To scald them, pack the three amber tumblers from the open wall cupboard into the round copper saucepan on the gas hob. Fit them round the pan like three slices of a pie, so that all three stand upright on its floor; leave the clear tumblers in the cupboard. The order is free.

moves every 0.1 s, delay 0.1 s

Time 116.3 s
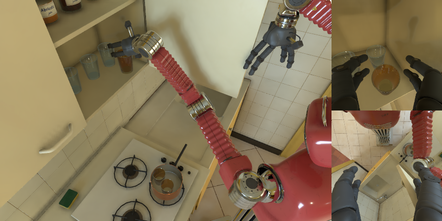C547 R588612410500600500404500473126t518426647i518574647m482574647r482426647e655594385 L452623461444542571579500562085t518551646i518450646m482450646r482550647e534662408

L501498498
L501498497
hold
L501498498
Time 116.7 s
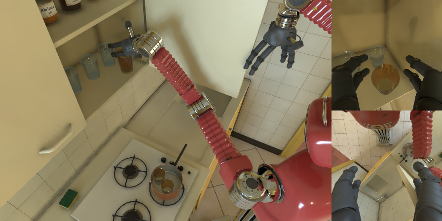C547 R589612410500600500404500473126t518426647i518574647m482574647r482426647e655594385 L453622460444542571579500562085t518551646i518450646m482450646r482550647e534662408

hold
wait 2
L500505498t500496500i500504500m500504500r500497500e507502503
L500511497t500492500i500508500m500508500r500493500e512503505
L501512498t500489500i500511500m500511500r500490500
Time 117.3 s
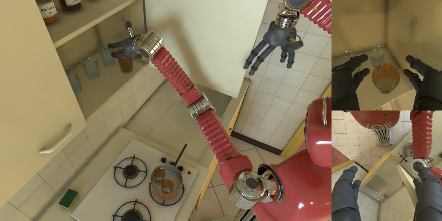C547 R588612410500600500404500473126t518426647i518574647m482574647r482426647e655594385 L453623460444542571579500562084t518550646i518450646m482451646r482550647e535662408

L500509498t500491500i500511500m500506500r500489500
Lt500494500i500505500m500505500r500495500
Lt500496500i500504500m500499500r500500499
L500499498i500505500m500506500r500494500
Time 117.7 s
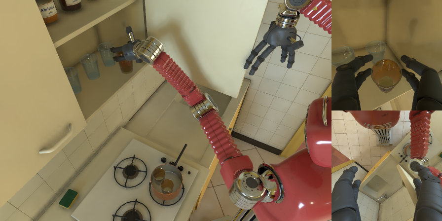C547 R589612410500600500404500473126t518426647i518574647m482574647r482426647e655594385 L453627460444542571579500562061t518539646i518462646m482459646r482541647e538665409

Lt500490498i500518497m500519497r500480497
Lt500481496i500529493m500532493r500467493
Lt500483496i500525493m500532492r500468492
Lt500508502i500487503m500504501r500497500
